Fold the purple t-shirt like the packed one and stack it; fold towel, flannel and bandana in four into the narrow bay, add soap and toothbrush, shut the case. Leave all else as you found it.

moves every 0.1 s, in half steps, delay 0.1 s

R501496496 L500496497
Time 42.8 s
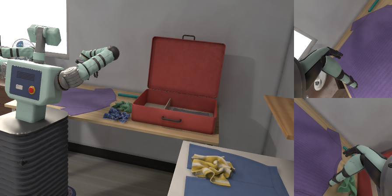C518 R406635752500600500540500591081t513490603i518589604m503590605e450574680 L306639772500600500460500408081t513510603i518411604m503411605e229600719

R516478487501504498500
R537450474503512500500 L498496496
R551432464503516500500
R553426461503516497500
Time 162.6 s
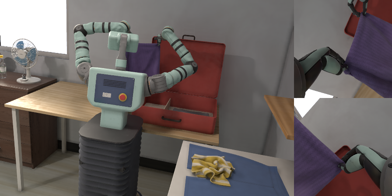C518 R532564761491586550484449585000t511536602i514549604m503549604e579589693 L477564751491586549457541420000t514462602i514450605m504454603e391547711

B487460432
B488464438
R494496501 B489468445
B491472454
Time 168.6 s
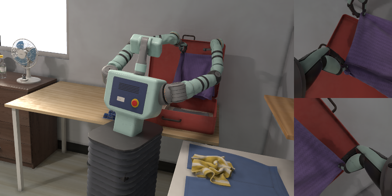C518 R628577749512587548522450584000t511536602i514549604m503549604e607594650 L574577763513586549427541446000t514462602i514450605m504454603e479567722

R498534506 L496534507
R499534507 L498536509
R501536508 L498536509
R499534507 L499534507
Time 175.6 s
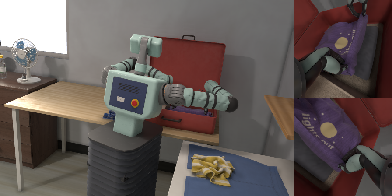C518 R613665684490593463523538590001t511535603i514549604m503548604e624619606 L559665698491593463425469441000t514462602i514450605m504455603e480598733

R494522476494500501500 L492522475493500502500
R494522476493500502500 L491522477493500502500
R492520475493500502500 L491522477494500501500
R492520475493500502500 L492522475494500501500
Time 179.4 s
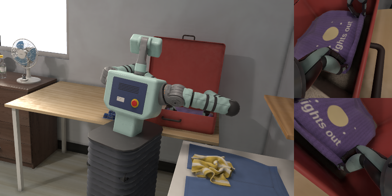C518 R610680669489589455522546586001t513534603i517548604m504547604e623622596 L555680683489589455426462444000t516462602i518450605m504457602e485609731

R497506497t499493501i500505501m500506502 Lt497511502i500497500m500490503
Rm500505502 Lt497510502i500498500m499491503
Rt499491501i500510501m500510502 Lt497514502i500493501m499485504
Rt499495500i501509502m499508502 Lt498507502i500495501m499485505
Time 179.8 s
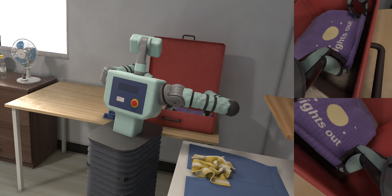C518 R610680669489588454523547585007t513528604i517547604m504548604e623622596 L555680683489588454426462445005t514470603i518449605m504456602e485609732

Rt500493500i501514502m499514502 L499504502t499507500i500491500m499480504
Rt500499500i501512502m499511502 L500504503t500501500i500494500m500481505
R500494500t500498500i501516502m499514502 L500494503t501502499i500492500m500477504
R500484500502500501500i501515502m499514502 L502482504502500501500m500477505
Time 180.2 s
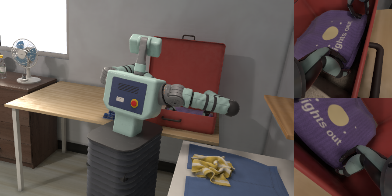C518 R609680668489588454523547585018t512521605i517552604m504553604e623622596 L555680683489588454426462445019t512479605i518443605m504450602e485609731

R500476503i501515501m500513502 L502476504503500500500m500479503
R499472502503500500500t500499500 L499472502503500500500t500501500i500501500m499485502
R496468499i500506500m500503500 L496468499503500500500i500503500m499493501
R496462499504500498500t500497500i499500500m500497499 L496464499504500498500t500499500i500500501m500496499
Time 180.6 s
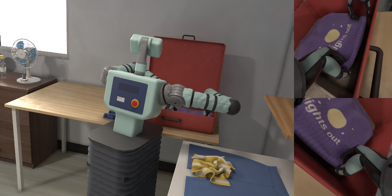C518 R610676669488589456523546586034t512521605i518567606m503567606e623619595 L556676683488589456426463444034t513480604i518438605m504429606e485605732

R498448506510500498500i499494500m500494499 L499448504508500496500t500493499i500503499m500506498
R501432514513500497500t500495500i500495500m500497500 L503430513513500497500t500505501i500497500m500510499
R503424518514500496500m500499500 L502426517515500497500t500506501
R503424518515502497500t500496500i500501500m500502500 L502426517514502496500t500509501i500494501m500504500
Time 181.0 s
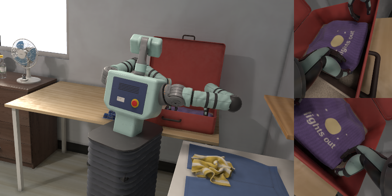C518 R610665671490592462523540589033t512518605i518564606m503563605e624613594 L556665685490592462426468441029t513477604i518440605m503431605e484596731

R502426517515500497500 L502424517514500496500t500506500
R502424517515500494500t500498500m500502500 L502424517517500496500t500503500i500498500
R502422517515500494500t500496500i500503500m500503500 L503424518517500496500t500504500i500497500m500497500
R503430515514500496500 L503430515514500496500
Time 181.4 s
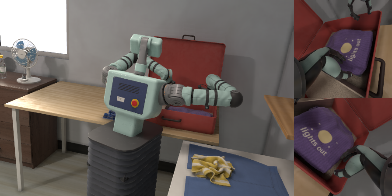C518 R611649675493596473525528593038t512514605i518565606m503565605e623606593 L557649690493596473425477438039t513486605i518435606m503435605e482583729

R501456508508500499500 L500456510508500499500
L497484503503500500500
hold
R497498500
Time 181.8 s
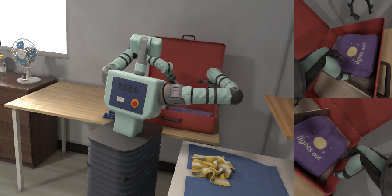C518 R612639677494598479525522594044t512511605i518567606m503567605e623603593 L558639692495598479424483437044t513489605i518433606m503433605e480577727

R497498503501500498500t501498500i500502500m500502500 L497498500t500502500i500498500m500498500
R503502513502500494500i500503500m500503500 L499502514505494504500t500503500m500497500
R508506525504500493500i500502500m500502500 L500508528509486505500t500502500m500498500
R512508533505498491500t500496500i500504500m500504500 L499510536511482506500t500504500i500496500m500496500
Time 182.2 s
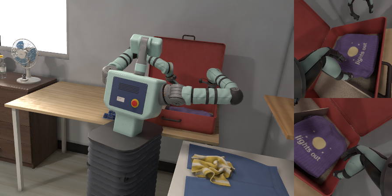C518 R613640679496598480525521595047t513510605i518569606m503569605e623604594 L558640694494598481426483435046t513490605i518431606m503431605e481576726

R510508535503498490500t500497500i500502500m500502500 L499508536511482506500t500503500i500497500m500497500
R509508533503500490500t500495500i500505500m500505500 L499508536511484506500t500505500i500495500m500495500
R510508532505500491500t500497500i500502500m500502500 L499508536512484507500
R510508532506498489500t500495500i500505500m500505500 L499508533512484507500t500505500i500495500m500495500
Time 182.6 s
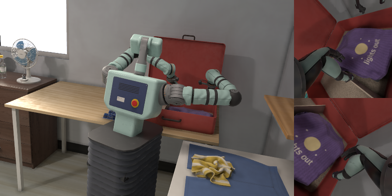C518 R616642687502598482526517595053t513506605i518572606m503572605e624609601 L558642702491599487436484425054t512494605i518427606m503427605e483575724

R510508532506498489500t500497500i500503500m500503500 L499508533511484506500
R510508532505500491500t500495500i500505500m500506500 L499508536511484506500t500505500i500495500m500495500
R510508532505500491500t500497500m500503500 L499510536511484506500t500504500
R509508533505498488500t500495500i500505500m500505500e497528532 L499510536512482507500t500505500i500496500m500496500
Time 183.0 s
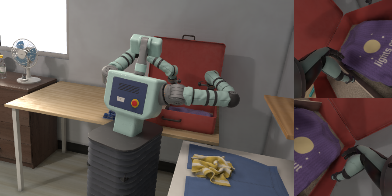C518 R619645694509599486526512596063t513502605i518577606m503577605e624613607 L558645710487599493446487417064t512499605i518422606m503422605e486574722

R509508533506498489500 L499508536513484506500t500504500i500496500m501496500
R510508532505500491500t500495500i500505500m500505500 L500508534512484505500t500504500i500496500m501495500
R512508533505500491500i500503500 L499508533511484506500t500503500i500496500
R512508533506498489500t500495499i500504499m500505499 L499508536511484506500t500504499i500497499m500496500
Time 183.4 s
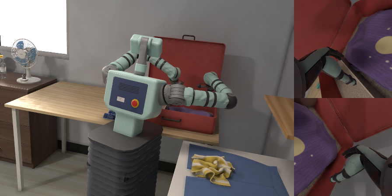C518 R622648702516598489526507596074t513496605i518583606m503582606e624617613 L559648718482598500458492409076t512505605i518416606m504417605e490575720

R510508532505498488500 L499508536511484506500i500497499m500496500
R510508532503500490500t500496499i500504499m501505500 L499510536512484507500t501504499i500495499m500496500
R509506530505500491500t500497499 L500508531511484506500
R503502518 L499504517507490504500
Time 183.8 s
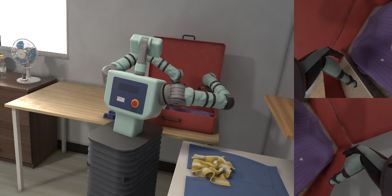C518 R626650709523597492526502597081t512492604i518587605m503588605e622621619 L559650727476597505470498405081t512508604i518413605m504412605e494577717

hold
R497496497 L496496499t500501500
hold
R497498500t500503501i500498501m500497500 L497498500t500498501i500503501m500502500
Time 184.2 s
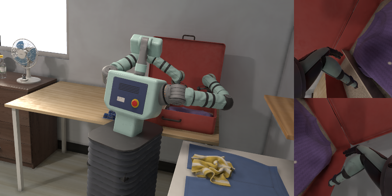C518 R627651712525597493526500597081t512490603i518589604m504590605e622622620 L559651729474596507475500403081t513510603i518411604m504411605e496577716

R502506507498496496500i500497501m500496500 L496508507500502503500t500496501i500506502m500501500
R507516514498494493500t500506501m500498500 L497516516501506506500t500490503i500511503m500503501
R510520516499494492500i500495501m500495500 L496520520502508507500t500496501i500504501m500504500
R510520516499494492500t500508502m500498500 L493520521502506507500t500495500i500503500
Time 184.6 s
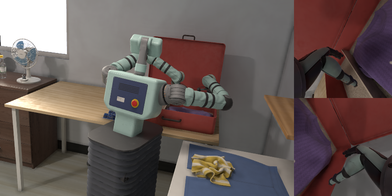C518 R628653713528596493523500597081t512493604i518587605m504587605e621623622 L559653731472596508473500404079t513506604i518417606m504412606e496579717

R510518516499494492500t500502500i500499500 L493520518503506505500m500503499
R510518516499494492500t500504500i500497500m500495500 L493520518503506505500t499498499i500502499m500504500
R510518516499492492500t500501499 L495518519504506508500t499497500i500502499m500505500
R510518516499492492500t500504500i500494500m500493500 L495520519504506508500t500495500i500505499m500507500
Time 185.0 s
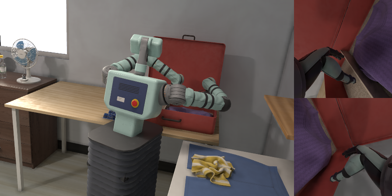C518 R631658717534594494519500598072t513499605i518583606m504584605e620626624 L558658736468594511468500405070t513501605i518420606m504417605e497584718

R510518516499494492500i500491500m500495500 L496520520502506507500t500495500
R508520515499494492500t500504500i500497499m500495500 L496520517501506506500t500496500i500506500m500505500
R504520508499496494500t500503500i500498500m500495500 L495520509503504503500t500496500m500505500
R499520502t500503500i500498500 L496522502t500493500i500507500m500503500
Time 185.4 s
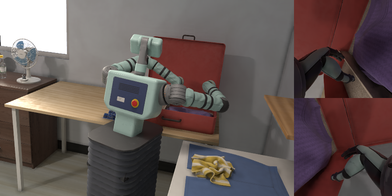C518 R634663721540592494513500599060t513502605i518574606m504576605e618629627 L558663740463592514464499407059t513496605i518426605m504424605e498588720

R498520499t500501500i500499500m500499500 L496522499t500499500i500501500
R498520499t500509500i500493500m500498500 L496522499t500494500i500503500m500503500
R498522499t500500499i500499500m500499500 L496522499t500501500i500498500m500501500
R498522499t500504500i500497500m500497500 L497522500
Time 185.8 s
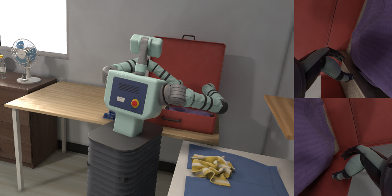C518 R634668722540591495513500599054t513506605i518572606m504573605e618631627 L557669741463591515463500407051t513492605i518430605m504427605e499592720

R498520499t500498500i500502500m499500500 L498522499t500503500
R498520499 L497520497
R497512497m500501500 L496510499
hold
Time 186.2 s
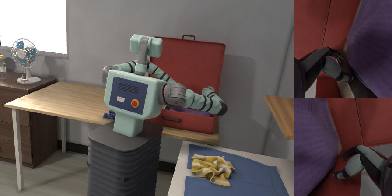C518 R635674722540591495513500599051t513507605i518571606m503572605e617634627 L557674741463591515463500407052t513493605i518429605m504428605e500596720

hold
hold
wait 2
R497498500 L498500499
R497502500 L498504499
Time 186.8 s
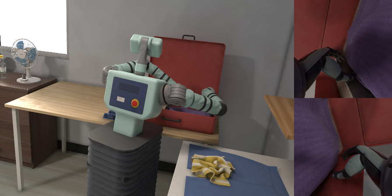C518 R635675721540591495513500599052t513507605i518572606m504572605e617634627 L557675741463592515463501407052t513493605i518429605m504428605e500596720

R498506499 L496508499
R498506499 L496508499
R497506497 L498508499
R497508497 L498508499
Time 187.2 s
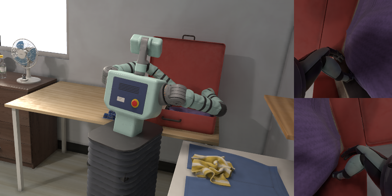C518 R635677722540591495513500599052t513507605i518572606m504572605e617635627 L557677741463592515463500407052t513493605i518429605m504428605e500597720

R497508500 L496508499
R497506500 L496508499
R498506499 L497508500499500502500
R498506499 L497508500
